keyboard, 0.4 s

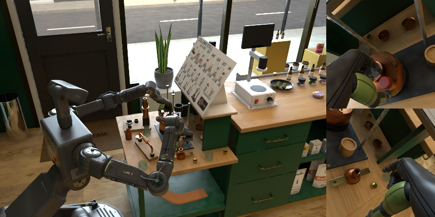R 94 922 1211, 0 100 0, 63 0 78, 72, tips 15 -12 123, 15 106 124, 6 44 75, -10 40 67, -21 39 59. L 4 929 1508, -8 99 -6, -90 -10 -43, 24, tips 15 -20 124, 15 -74 126, 7 -44 73, -9 -41 63, -21 -39 59. Base. Camera 1074, 0 50 86, 100 1 0

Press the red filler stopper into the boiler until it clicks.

R> x1 L> a3 r14 s3 i3 l4 x1 middle 0 0 1 ring -1 0 2 little 0 0 1
